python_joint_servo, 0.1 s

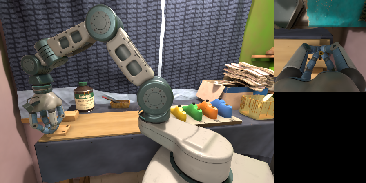R joints 15 -40 29 92 0 59 28, 604 132 39, 0 -1 -100, 100 -6 0, 5, tips 0 -9 156, 12 0 156, 0 15 156, -12 0 156. Torso joints 447. Base. Camera 55 339 324, 51 -82 -25, -85 -53 1
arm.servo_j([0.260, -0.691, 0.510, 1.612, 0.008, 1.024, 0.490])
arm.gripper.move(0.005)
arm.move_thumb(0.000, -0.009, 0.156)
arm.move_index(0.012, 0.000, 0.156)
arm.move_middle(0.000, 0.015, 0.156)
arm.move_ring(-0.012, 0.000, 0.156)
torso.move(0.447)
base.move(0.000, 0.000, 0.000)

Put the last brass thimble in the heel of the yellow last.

arm.gripper.move(0.000)
arm.move_thumb(0.000, 0.000, 0.151)
arm.move_index(-0.003, 0.000, 0.147)
arm.move_middle(0.000, -0.002, 0.147)
arm.move_ring(0.003, 0.000, 0.148)
